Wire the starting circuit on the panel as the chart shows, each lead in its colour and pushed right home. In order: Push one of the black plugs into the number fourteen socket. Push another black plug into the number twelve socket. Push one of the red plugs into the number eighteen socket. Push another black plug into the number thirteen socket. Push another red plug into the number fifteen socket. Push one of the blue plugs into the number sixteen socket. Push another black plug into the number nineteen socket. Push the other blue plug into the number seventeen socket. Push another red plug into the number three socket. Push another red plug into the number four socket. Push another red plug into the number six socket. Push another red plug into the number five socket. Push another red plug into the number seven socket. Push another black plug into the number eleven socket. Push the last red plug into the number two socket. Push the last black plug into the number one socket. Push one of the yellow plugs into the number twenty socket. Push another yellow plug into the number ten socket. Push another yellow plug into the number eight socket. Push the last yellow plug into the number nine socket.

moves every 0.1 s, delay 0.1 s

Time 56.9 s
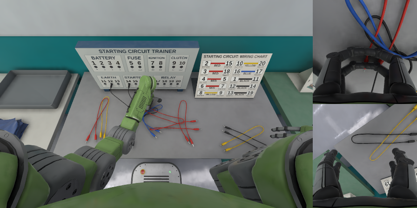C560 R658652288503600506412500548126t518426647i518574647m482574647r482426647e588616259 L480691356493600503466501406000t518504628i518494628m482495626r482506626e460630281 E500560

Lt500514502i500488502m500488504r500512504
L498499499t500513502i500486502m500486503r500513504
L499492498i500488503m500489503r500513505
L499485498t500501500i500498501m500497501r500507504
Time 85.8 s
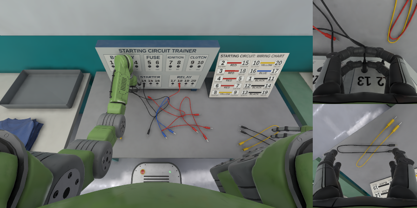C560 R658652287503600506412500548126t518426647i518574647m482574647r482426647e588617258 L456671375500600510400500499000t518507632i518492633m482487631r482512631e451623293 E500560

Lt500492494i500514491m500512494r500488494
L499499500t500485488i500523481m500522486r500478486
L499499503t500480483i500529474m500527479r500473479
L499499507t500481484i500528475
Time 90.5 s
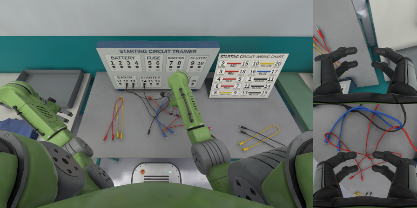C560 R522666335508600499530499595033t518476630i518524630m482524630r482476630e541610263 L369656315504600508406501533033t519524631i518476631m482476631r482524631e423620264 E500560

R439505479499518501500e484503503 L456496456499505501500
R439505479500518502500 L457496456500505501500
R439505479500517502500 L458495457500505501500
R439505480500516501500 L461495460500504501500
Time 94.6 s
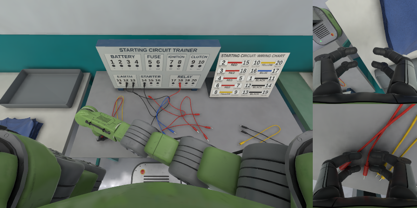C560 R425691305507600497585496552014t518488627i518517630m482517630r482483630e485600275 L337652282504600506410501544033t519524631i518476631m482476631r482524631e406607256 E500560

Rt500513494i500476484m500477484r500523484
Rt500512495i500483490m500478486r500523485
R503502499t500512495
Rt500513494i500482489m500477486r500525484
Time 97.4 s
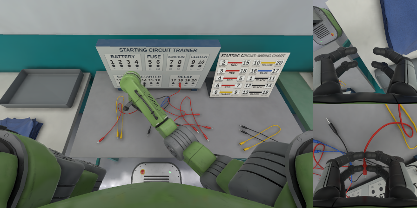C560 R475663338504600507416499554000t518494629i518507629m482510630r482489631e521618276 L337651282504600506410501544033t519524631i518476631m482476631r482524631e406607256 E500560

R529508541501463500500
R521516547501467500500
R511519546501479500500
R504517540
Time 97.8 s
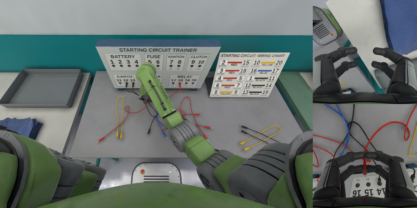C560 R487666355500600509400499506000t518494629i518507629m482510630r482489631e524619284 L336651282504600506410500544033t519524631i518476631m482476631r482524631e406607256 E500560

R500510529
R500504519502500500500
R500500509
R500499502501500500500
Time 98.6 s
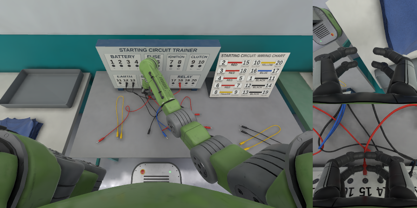C560 R487671369500600509400500498000t518494629i518507629m482510631r482489631e522615294 L336651282504600506410501544033t519524631i518476631m482476631r482524631e406607255 E500560

R501498501
R500498504
R500498506
R501499506
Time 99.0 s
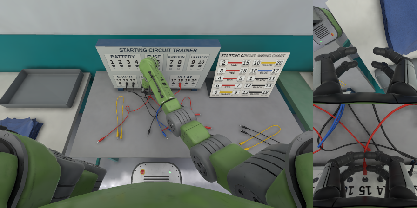C560 R487671370500600509400500499000t518494629i518507629m482510631r482489631e522614295 L336651282504600506410501544033t519524631i518476631m482476631r482524631e406607255 E500560

R501499507
R501498508
R501497507
R501498503i500476481
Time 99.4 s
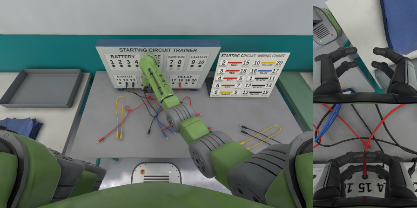C560 R487671373500600509400500499000t518494629i518507629m482510631r482489631e521612298 L336651282504600506410501544033t519524631i518476631m482476631r482524631e406607255 E500560

hold
hold
hold
R501496504
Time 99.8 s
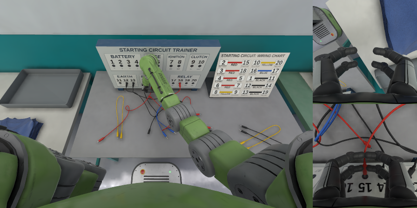C560 R487671374500600509400500498000t518494629i518506629m482510631r482489631e521611299 L336651282504600506410501544033t519524631i518476631m482476631r482524631e406607256 E500560

R501495507
R500495511
R500496511
R501496512
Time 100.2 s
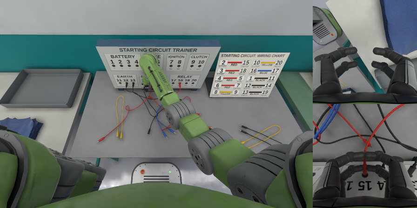C560 R487670376500600509400500498000t518494629i518506629m482510631r482489631e520610301 L336651282504600506410500544033t519524631i518476631m482476631r482524631e406607256 E500560

R501497510
hold
hold
hold
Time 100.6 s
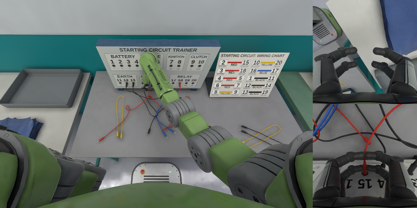C560 R487670378500600509400500498000t518494629i518506629m482510631r482489631e520608303 L336651283504600506410500544033t519524631i518476631m482476631r482524631e406607257 E500560

R501497503t500515489i500478483m500474480r500527479
R501497500t500506495i500489492m500486490r500515489
R500498499t500495500i500504500m500500498r500500497
R500497497t500491501i500509501m500506499r500495499
R501490490t500490502i500511502m500507500r500494500
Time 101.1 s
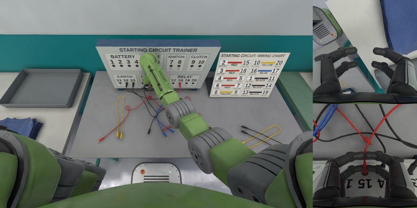C560 R487670377500600509400500499000t518492629i518507629m482510630r482489631e520609301 L336652282504600506410501544033t519524631i518476631m482476631r482524631e406607256 E500560

R501483480500501500500m500507501r500494500
R501479468500505500500t500498500i500503501m500503501r500498500
R500479459500511500500
R501485456499522500500t500501500m500499500e504512471
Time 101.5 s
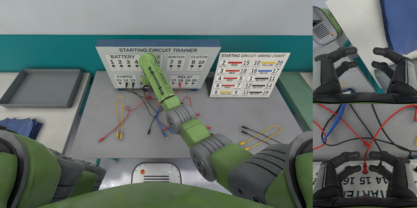C560 R487664370500600510400500501018t518483631i518517631m482517631r482483630e522612294 L336651282504600506410501544033t519524631i518476631m482476631r482524631e406607255 E500560

R502492458499533500500e503509475
R504498463498539500500e504507479
R505501467498540500500t500497500i500503500m500503500r500497500e501504489 Le499503501
R507503469499540500500t500492500i500508500m500508500r500492500
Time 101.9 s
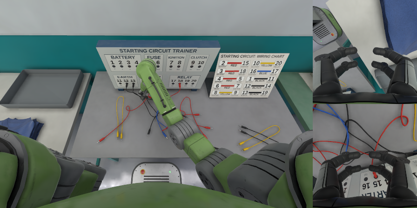C560 R488661354503600509408499540017t518484631i518516631m482516631r482484630e524619283 L336653282504600506410501544033t519524631i518476631m482476631r482524631e406608256 E500560

R508504470499540500500m500508500
R510505472499540501500
R511506474499540501500
R512508474499540500500
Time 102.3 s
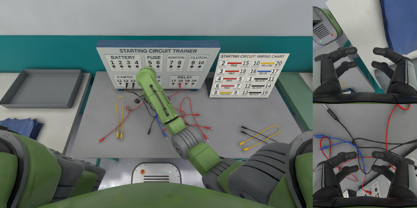C560 R491663342506600506444499583031t518476631i518523631m482523631r482477630e527620275 L336653282504600506410501544033t519524631i518476631m482476631r482524631e406608255 E500560

R512508475499539500500
R512509476499539500500
R513510477500540501500
R513511476500540501500
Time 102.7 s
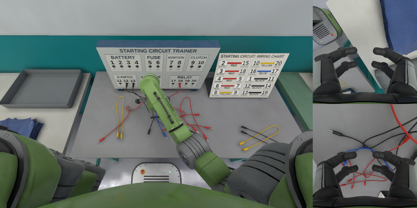C560 R495666332508600501497499600032t518476631i518524631m482524631r482476630e532619268 L336653282504600506410501544033t519524631i518476631m482476631r482524631e406608256 E500560

R514511475500539500500
R514513474499539500500
R514515473500539501500
R514519472500538501500
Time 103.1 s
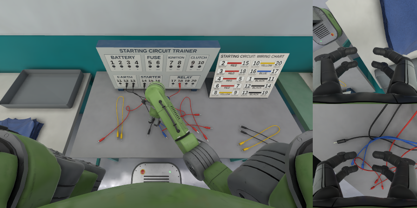C560 R500671322506600497551499586032t518476631i518524631m482524631r482476630e537619259 L336653282504600506410501544033t519524631i518476631m482476631r482524631e406608256 E500560

R514520472500534500500
R510518477500521500500
R506514484500508500500
R503508492
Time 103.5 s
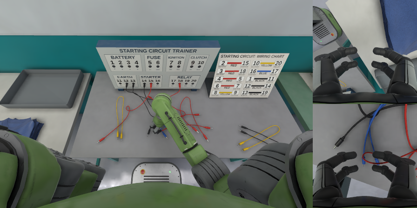C560 R505679312504600495583500555032t518476631i518524631m482524631r482476630e543619249 L336653282504600506410501544033t519524631i518476631m482476631r482524631e406608256 E500560

hold
hold
hold
hold
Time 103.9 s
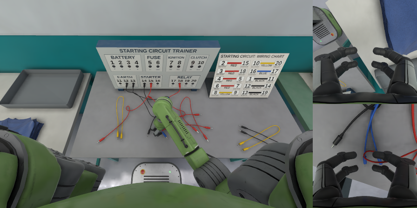C560 R506681310504600495584500554032t518476631i518524631m482524631r482476630e545620248 L336653282504600506410501544033t519524631i518476631m482476631r482524631e406608256 E500560

hold
R501499498
hold
hold
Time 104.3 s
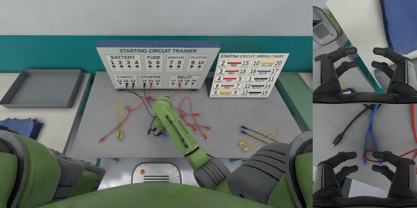C560 R506681310504600495584500555032t518476631i518524631m482524631r482476630e545620248 L336653282504600506410501544033t519524631i518476631m482476631r482524631e406608256 E500560

hold
hold
R501507498502499497500t500506500i500495500m500495500r500505500
R502514497504498494500
R502518496505498492500i500495500m500495500
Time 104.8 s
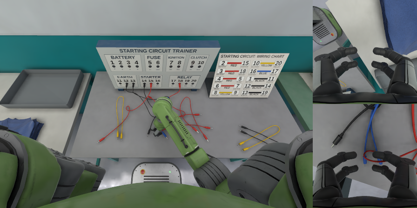C560 R506682310505600496584498555031t518477631i518524631m482524631r482477630e545620247 L336653282504600506410501544033t519524631i518476631m482476631r482524631e406608256 E500560

R501516496505498492500t500501499i500497499m500497499r500502499
R501515496t500505497i500491495m500491495r500509496
R501512498t500498500i500498500m500499500r500501500
R501509499501500500500t500502499i500493498m500493498r500507498
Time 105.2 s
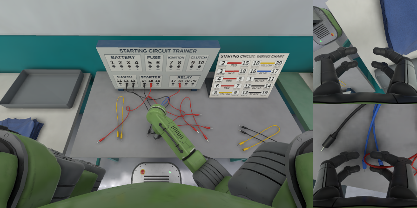C560 R507689308515599502581487557019t518482630i518517629m482517629r482482629e545623247 L336653282504600506410501544033t519524631i518476631m482476631r482524631e406608256 E500560

R500506499t500498502i500504503m500504503r500497503
R496504496r500497502
R492501493500500501500i500505502
R490501491498500503500t500498501
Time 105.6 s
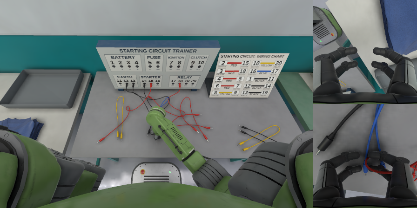C560 R506692308515599502581486557017t518483630i518516630m482516630r482484630e544624247 L336653282504600506410501544033t519524631i518476631m482476631r482524631e406608256 E500560

R491502492495500506500t500501501i500497500m500499500r500503500
R495504495494500508500t500502500i500495498m500495498r500505498e500503501
R499505498494500508500t500506498i500489495m500489495r500511495e501504500
Rt500507497i500487493m500486493r500513493e501503500
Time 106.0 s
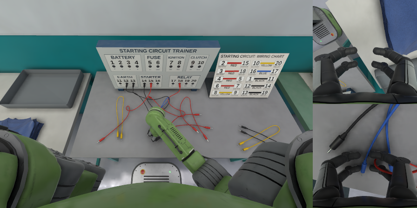C560 R502692306509600497582495557015t518485629i518516630m482517630r482484630e545623247 L336652282504600506410501544033t519524631i518476631m482476631r482524631e406608256 E500560

R502503499499500502500i500490495r500510495
Rt500495504i500506504m500504503r500496503
Rt500496504i500505505
Rt500501504m500503503r500497503
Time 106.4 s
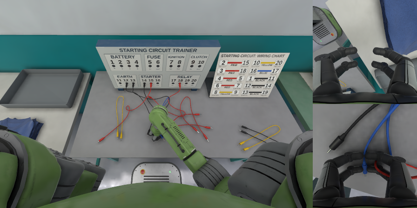C560 R502692305504600495582500557002t518490627i518508627m482511627r482489628e545624246 L336652282504600506410501544033t519524631i518476631m482476631r482524631e406608256 E500560

hold
Rt500503502i500503502
Rt500503501
Rt500503501
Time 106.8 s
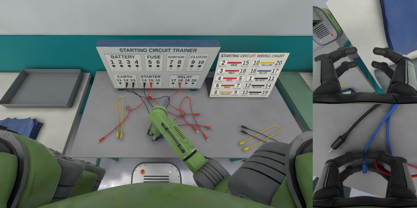C560 R502692306503600495582500557003t518492629i518511629m482514630r482485631e545624247 L336652283504600506410501544033t519524631i518476631m482476631r482524631e406608256 E500560

hold
Rt500502501
hold
Rt500502501
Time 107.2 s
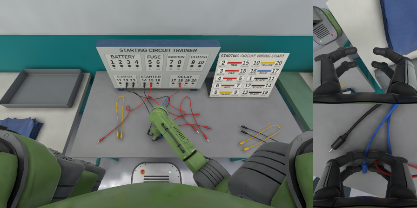C560 R502692306503600495582500557002t518494629i518512629m482514630r482485631e545624247 L336652282504600506410501544033t519524631i518476631m482476631r482524631e406608256 E500560

hold
Rt500502501
Rt500500501
Rt500504497i500491496m500490495r500511494
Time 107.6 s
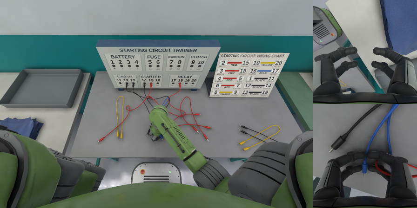C560 R502692306503600495582500557001t518495629i518512629m482514630r482485631e545624247 L336652282504600506410501544033t519524631i518476631m482476631r482524631e406608256 E500560

Rt500510492i500481489m500480487r500521487
Rt500515488i500475482m500474481r500526481
Rm500476483
Ri500477484r500523483
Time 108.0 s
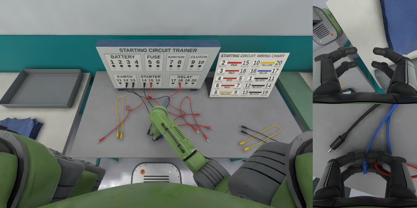C560 R502692305503600495582500557000t518496628i518509628m482511628r482490628e545624246 L336652282504600506410501544033t519524631i518476631m482476631r482524631e406608256 E500560

hold
R502497499
R502486499
R501473500499495500500t500515489i500477484r500524483
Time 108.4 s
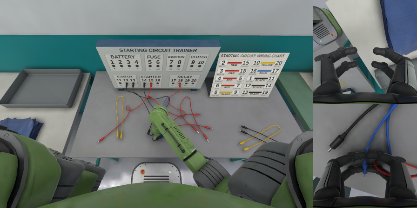C560 R502691305504600495582500557000t518496628i518509628m482510628r482490628e545624246 L336652282504600506410501544033t519524631i518476631m482476631r482524631e406608256 E500560

R501462501499484500500
R500460505500474499500
R500463512500467499500m500476483
R499472519499464499500i500476483
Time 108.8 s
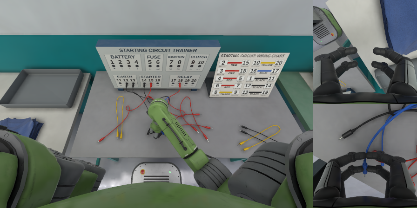C560 R502677307505600496565500576000t518497628i518509628m482510628r482490628e545619247 L336652282504600506410501544033t519524631i518476631m482476631r482524631e405608256 E500560

R499480525499463499500
R499486528500463500500
R499490528500463500500
R499492527500463500500
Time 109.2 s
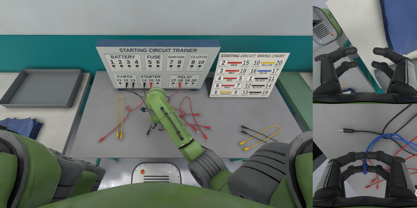C560 R501669317507600498518500598000t518496628i518509628m482510628r482490628e540618254 L336652282504600506410501544033t519524631i518476631m482476631r482524631e406608256 E500560

R499492526500463499500
R499492526501463500500
R499492526501463500500
R500493526501463500500
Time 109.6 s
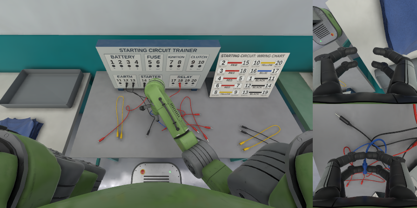C560 R500666328508600502466500594000t518496628i518509628m482510628r482490628e536619262 L336652282504600506410500544033t519524631i518476631m482476631r482524631e406608256 E500560

R500493526501463500500
R499494527501463500500
R499495528501463500500
R499497530501463500500
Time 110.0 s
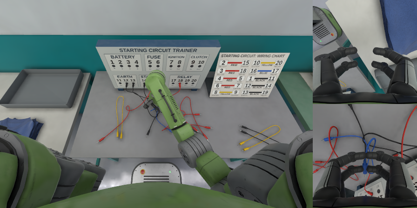C560 R499664340506600506424500564000t518497628i518509628m482510628r482490628e533620269 L336652282504600506410500544033t519524631i518476631m482476631r482524631e406608256 E500560

R500499532501463500500
R501504535501464500500
R501511538501465500500
R501516539501472500500
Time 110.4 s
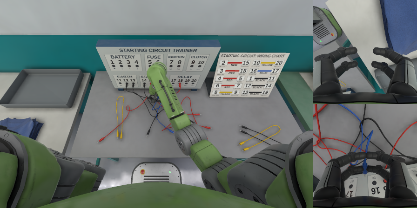C560 R499665354502600508402500518000t518497628i518509628m482510628r482490628e530620279 L336652282504600506410500544033t519524631i518476631m482476631r482524631e406608256 E500560

R501517537501485501500
R500513532
R501507523
R501501514502500500500
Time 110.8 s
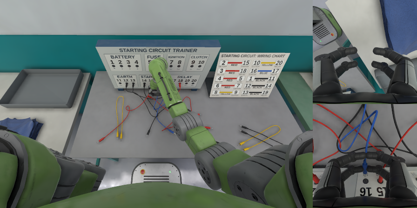C560 R499671369500600508400500499000t518497628i518509628m482510628r482490628e528617291 L336652282504600506410501544033t519524631i518476631m482476631r482524631e406608255 E500560

hold
hold
hold
hold
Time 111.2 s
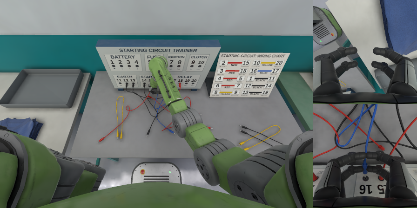C560 R499671371500600509400500499000t518497628i518508628m482510628r482490628e527615294 L336652282504600506410501544033t519524631i518476631m482476631r482524631e406608255 E500560

hold
R500502502
R500503505
R500502506
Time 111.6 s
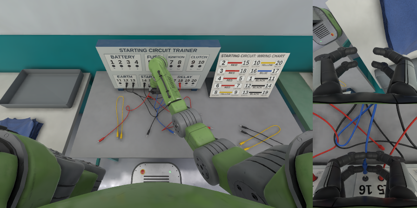C560 R498672372500600509400500499000t518497628i518508628m482510628r482490628e527615294 L336652282504600506410501544033t519524631i518476631m482476631r482524631e406608255 E500560

R501500506
R501499507
R501498508
R500498507t500515489
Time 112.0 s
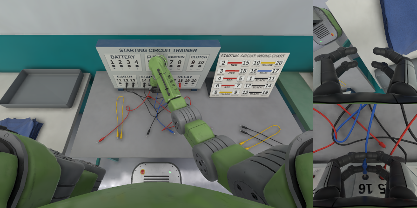C560 R498672375500600509400500499000t518497628i518508628m482510628r482490628e526614297 L336652282504600506410500544033t519524631i518476631m482476631r482524631e406608256 E500560

hold
hold
Rm500476483
hold
R501498504
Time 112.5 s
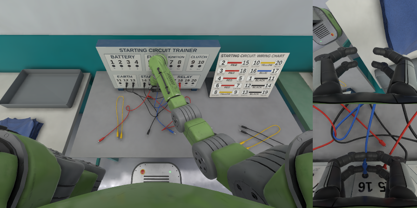C560 R498672376500600509400500498000t518497628i518509629m482510628r482490629e526613299 L336652282504600506410501544033t519524631i518476631m482476631r482524631e406608256 E500560

R501497507
R500497511
R500498511r500525482
R501498512
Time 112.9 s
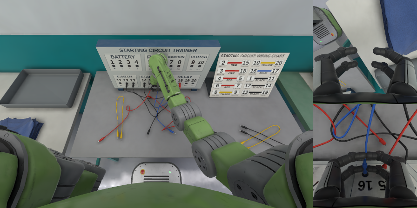C560 R498672378500600509400500498000t518497628i518509628m482510628r482490629e526612300 L336652282504600506410500544033t519524631i518476631m482476631r482524631e406608256 E500560

hold
R500499509
hold
hold
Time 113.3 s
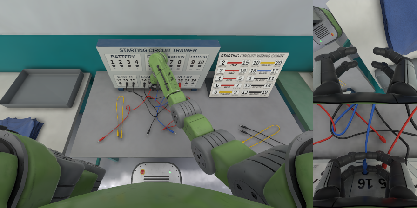C560 R498671380500600509400500498000t518497628i518509628m482510629r482490629e526610302 L336652283504600506410500544033t519524631i518476631m482476631r482524631e406608257 E500560

R501499503
R501499501t500509493i500483488m500482488r500519488
R501499500t500497499i500496497m500495497r500505497
R500499499t500488502i500506502m500504501r500495501
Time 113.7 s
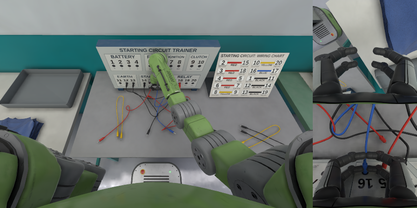C560 R498671379500600510400500499000t518497628i518509629m482510629r482490629e526611301 L336652282504600506410501544033t519524631i518476631m482476631r482524631e406608256 E500560

R501498496t500488502i500508502m500506502r500494502
R501498493t500489502i500509502m500507502r500494501
Rt500496501m500506502r500496501
R500498496i500502500m500506502r500499500
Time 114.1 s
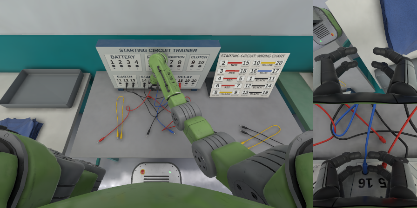C560 R499671377500600510400500499015t518484630i518515630m482514630r482484630e526612299 L336652282504600506410501544033t519524631i518476631m482476631r482524631e406608255 E500560

R500499497500500500500t500501500i500499500r500501500
hold
Rt500504500i500498500m500500501r500502500
Rt500505500i500495500m500496501r500505500
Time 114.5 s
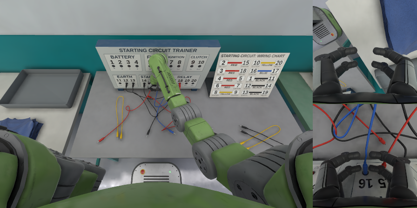C560 R498670377500600510400500499017t518483630i518516630m482516630r482484630e526612298 L336652282504600506410501544033t519524631i518476631m482476631r482524631e406608255 E500560

Rt500505500
Rt500504500i500495500m500495500r500505500
Rt500503500i500495500m500495500r500500501
Rt500503500i500495500m500500499r500499500
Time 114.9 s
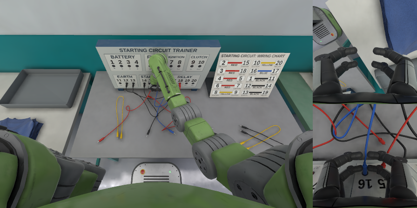C560 R498671377500600510400500499007t518489630i518512631m482512631r482488631e526612298 L336652282504600506410501544033t519524631i518476631m482476631r482524631e406608255 E500560

Rt500503500i500495500
Rt500504500i500495500m500501499
Rt500504500i500494499r500501500
Rt500505500i500496499
Rt500504497i500493495m500495498r500506497
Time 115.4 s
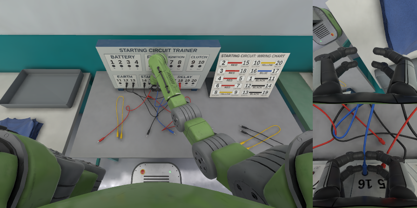C560 R498671377500600510400500499000t518492632i518509633m482512630r482487631e526612298 L336652282504600506410501544033t519524631i518476631m482476631r482524631e406608255 E500560

Rt500511491i500481487m500484491r500517490
R501499500t500517485i500472477m500475482r500525482
R501499501t500518485i500471476m500474480r500526480
R501499503i500474478
R501499505t501516488i500475479
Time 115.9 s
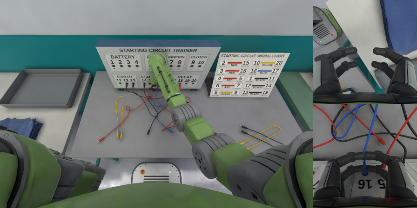C560 R498671377500600509400500499000t518495629i518505629m482510629r482489630e526612299 L336652282504600506410501544033t519524631i518476631m482476631r482524631e406608255 E500560

R501499507m500475481
R501498509
R501498510
hold
